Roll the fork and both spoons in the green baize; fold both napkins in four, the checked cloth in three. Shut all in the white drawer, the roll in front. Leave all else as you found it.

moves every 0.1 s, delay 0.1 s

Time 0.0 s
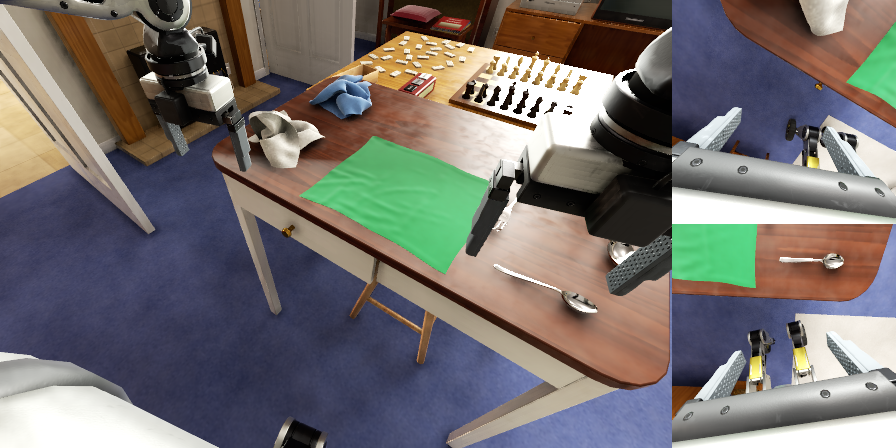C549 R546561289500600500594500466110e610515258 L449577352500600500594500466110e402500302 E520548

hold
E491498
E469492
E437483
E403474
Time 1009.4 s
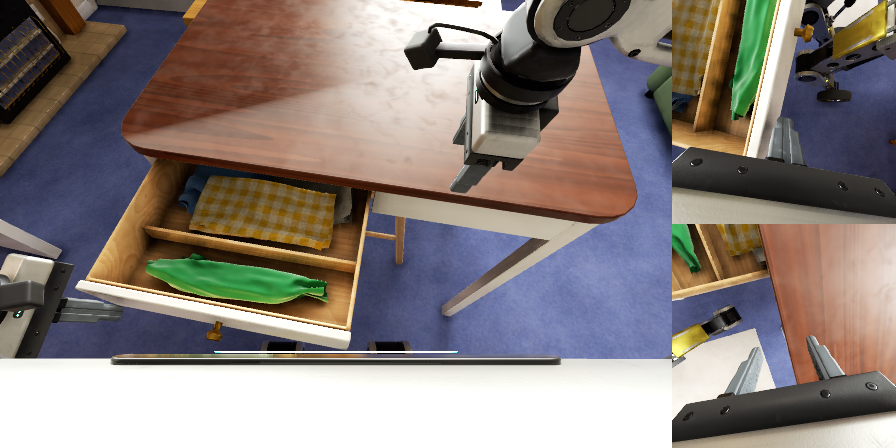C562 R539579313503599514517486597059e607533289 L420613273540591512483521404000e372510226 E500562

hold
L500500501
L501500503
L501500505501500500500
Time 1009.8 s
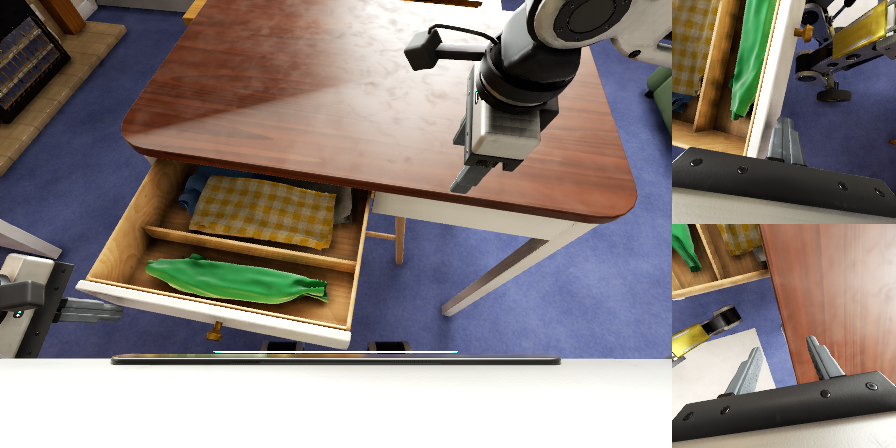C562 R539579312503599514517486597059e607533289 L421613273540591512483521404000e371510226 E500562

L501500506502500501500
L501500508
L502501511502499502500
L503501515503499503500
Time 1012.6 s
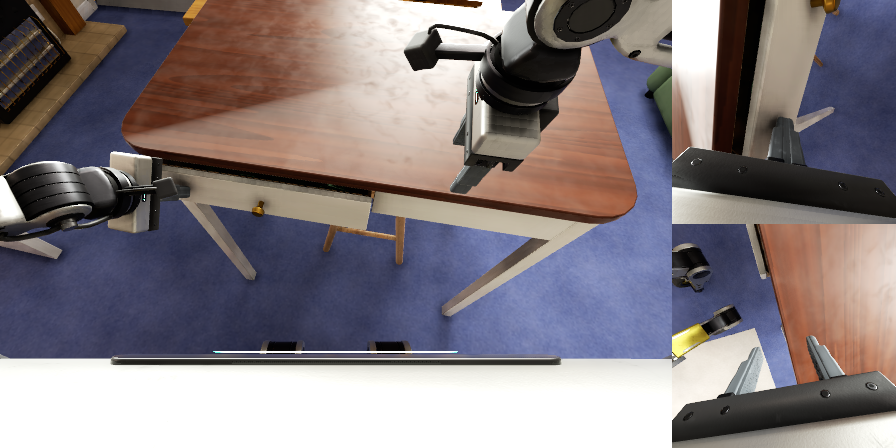C562 R539579312503599514517486597059e607533289 L430617330520579557486560421000e373544252 E500562

L502501509501500499500e502502507
L501501507
L501500506501500500500
L501500505
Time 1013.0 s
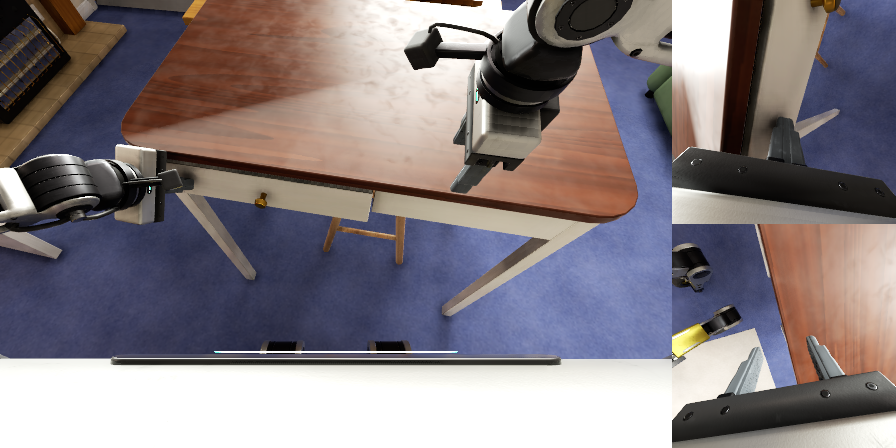C562 R539578312503599514517486597059e607532289 L431617333521579558486561422000e374545254 E500562

L501500504
L501500503
L500500503
hold
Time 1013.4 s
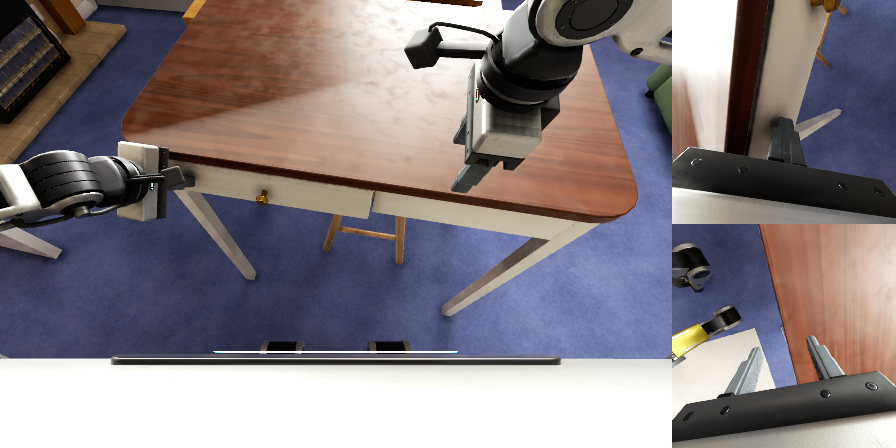C562 R539578312503599514517486597059e607532289 L431617334521578559486562422000e374546254 E500562

L500500501
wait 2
L500500501
hold
L500500502
L500500502501500500500
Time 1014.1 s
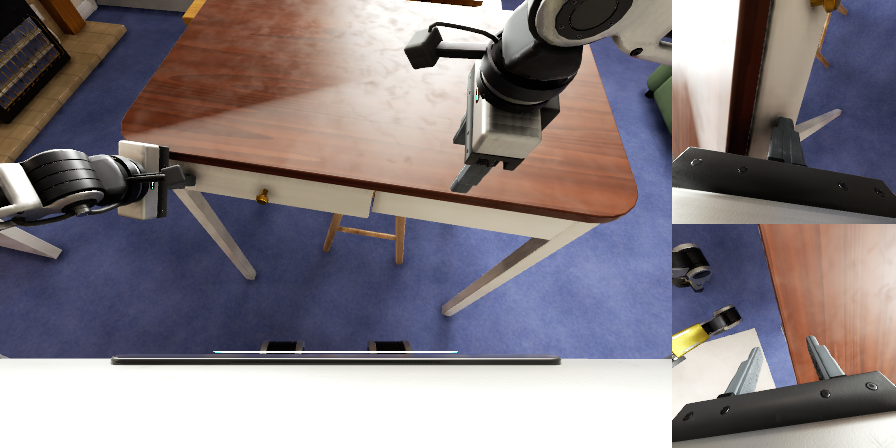C562 R539578312503599514517486597059e607532289 L431617335521578559486562422000e374546255 E500562

L500500503
L500500503501500500500
hold
L501500504502500499500
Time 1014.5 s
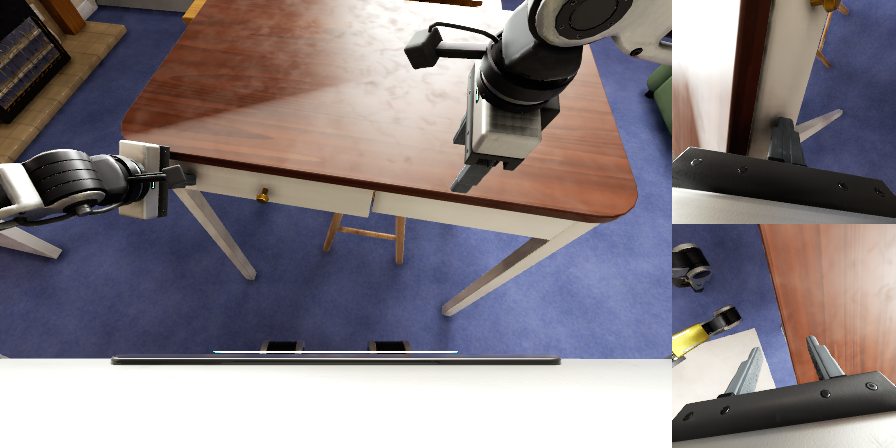C562 R539578312503599514517486597059e607532289 L431617335521578559486562423000e374546255 E500562

hold
L501500504501500500500
hold
hold
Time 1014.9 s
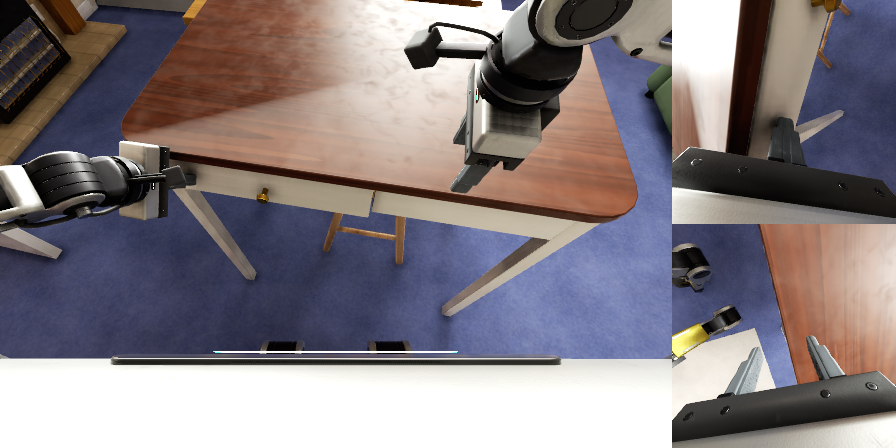C562 R539578312503599514517486597059e607532289 L431617335521577560487563423000e374546255 E500562

L500499501500500500500
L499497497499500500500
L497494488498500501500
L495492479496500501500
L494492477494500501500
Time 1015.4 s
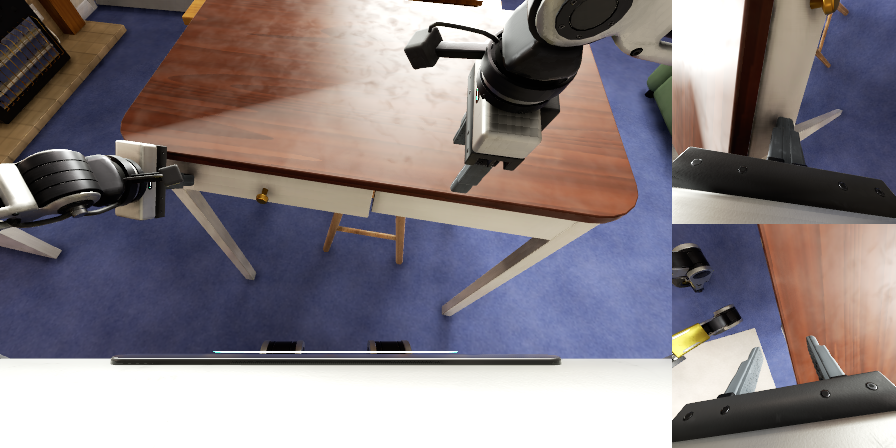C562 R539578312503599514517486597059e607532289 L431615332520579558486561422000e373543252 E500562

L494492478494500501500
L496494483496500500500
L498496489497500500500
L499499495
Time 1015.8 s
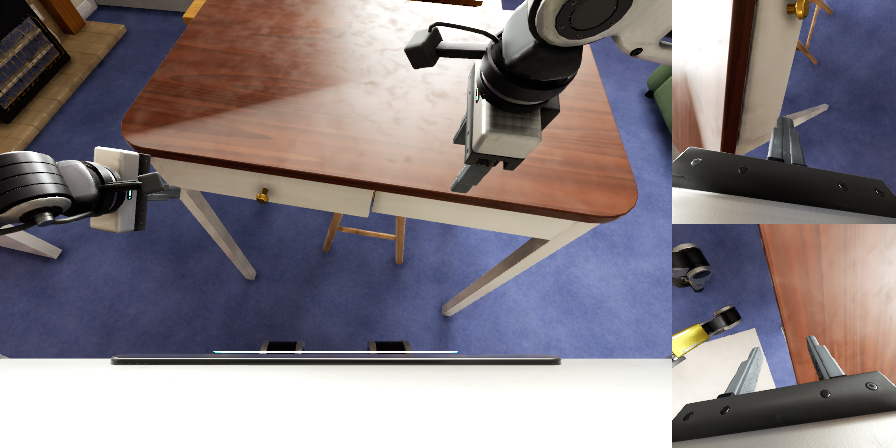C562 R539578312503599514517486597059e607532289 L428612324520583553486556418000e371538248 E500562

hold
hold
hold
L499497498498501500540
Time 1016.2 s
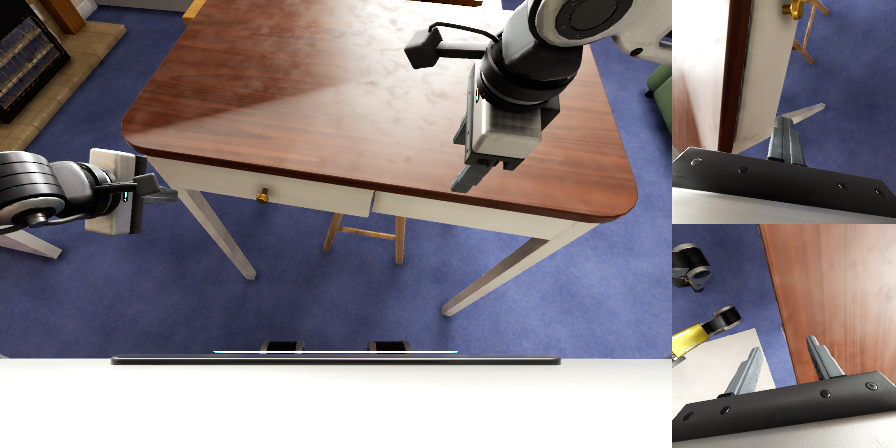C562 R539578312503599514517486597059e607532289 L428612323519583551486554417000e371538247 E500562

L497492495496501500540
L493486490493500501540
L490482486490500501540
L490477484487501501540
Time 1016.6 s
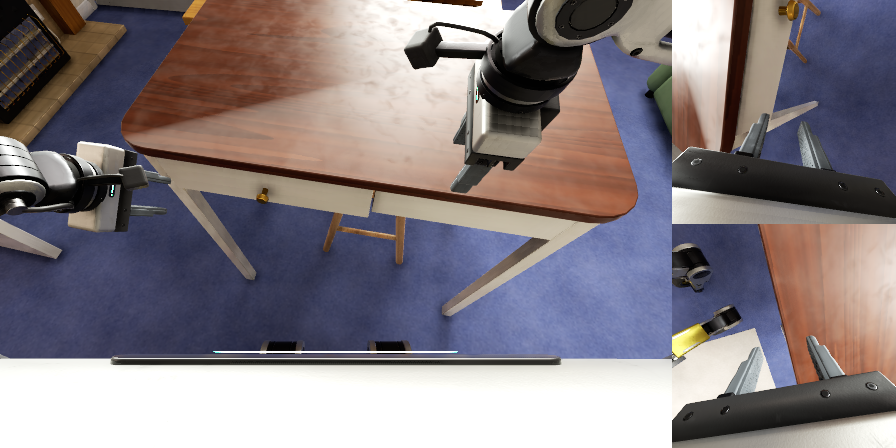C562 R539578312503599514517486597059e607532289 L426607319519588543485546412069e370533245 E500562

L489474483486501501500
L489472485486501500500
L489472488486501500500
L490473492487501500500
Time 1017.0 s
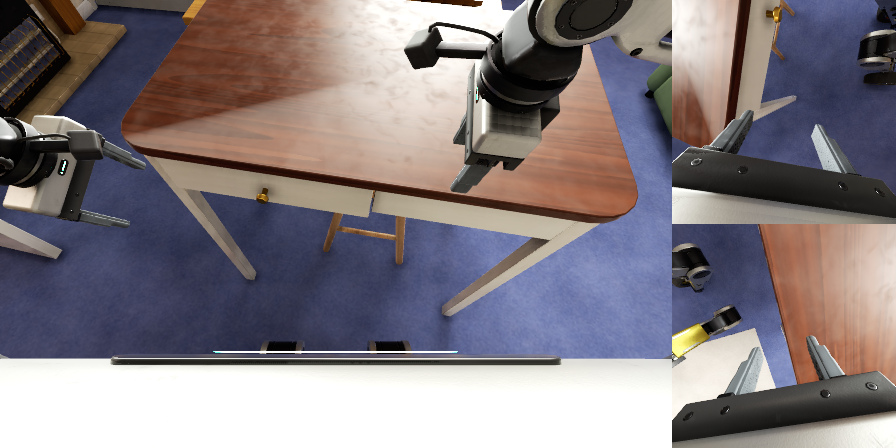C562 R539578312503599514517486597059e607532289 L421596313519595526484529406080e369529242 E500562

L491475495489500500500
L494481497492500500500
L497488498495500500500
L499494499
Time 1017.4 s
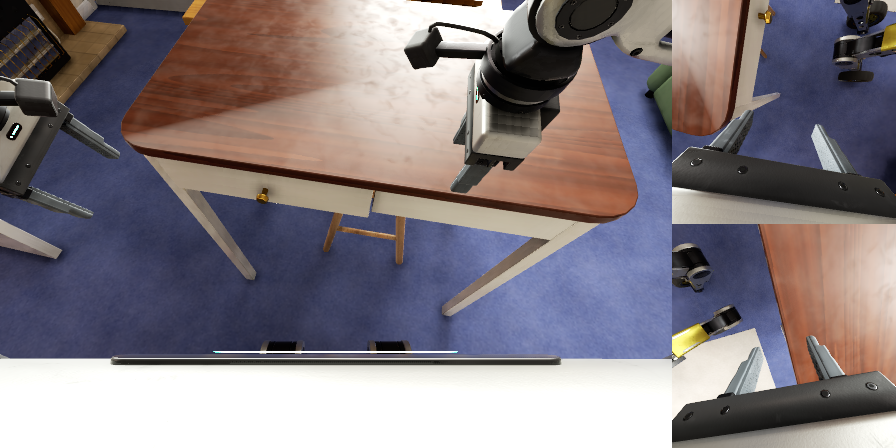C562 R539578312503599514517486597059e607532289 L418586311519597511483515403080e370528243 E500562

L499498500499500500500
hold
hold
hold
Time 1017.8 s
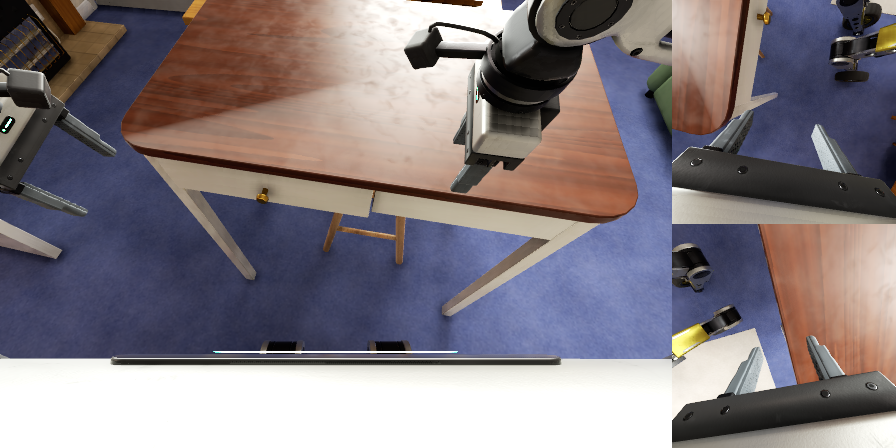C562 R539578312503599514517486597059e607532289 L418586311519598510483514402080e370528243 E500562

hold
hold
hold
hold
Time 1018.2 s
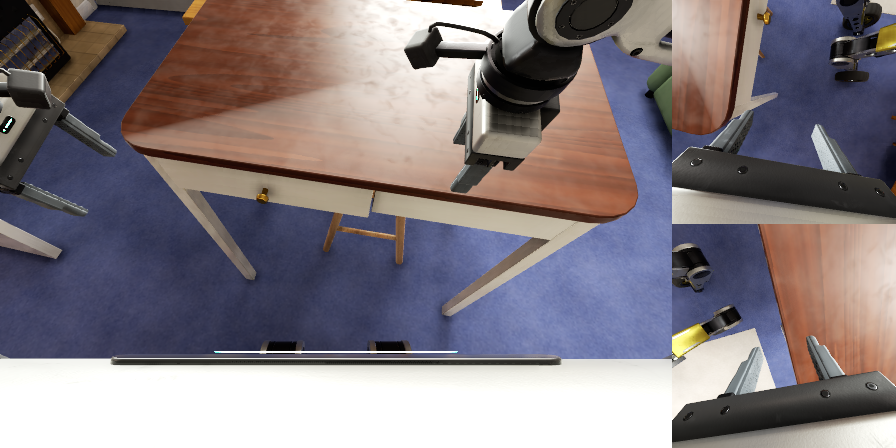C562 R539578312503599514517486597059e607532289 L418586311519598511483514402080e370528243 E500562

hold
hold
hold
hold
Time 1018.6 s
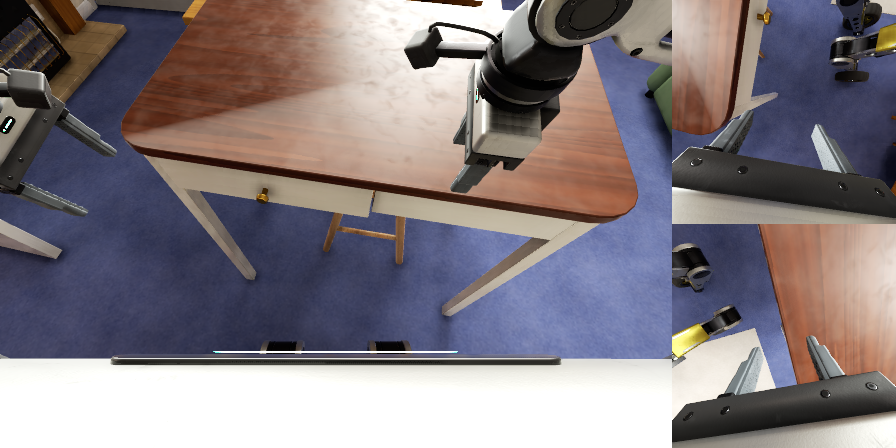C562 R539578312503599514517486597059e607532289 L418586311519598511483514402080e370528243 E500562

done
